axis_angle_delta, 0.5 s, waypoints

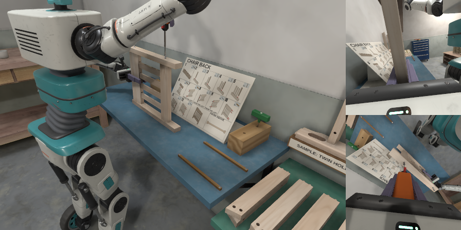R 351 -245 463, 22 8 -97, -33 94 1, 42. L 396 -41 162, -25 -97 0, -97 25 0, 20. Base. Camera -364 -839 563, 69 54 -49, 62 -79 1

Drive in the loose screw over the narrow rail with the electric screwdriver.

right position: 0.2 0.0 -0.8; rotation: -0.48 0.86 -0.15 0.6; gripper: 3.2
left position: 0.1 0.0 0.0; rotation: 0.08 0.28 0.96 0.4; gripper: 0.0
base: 0.0 0.0 0.0
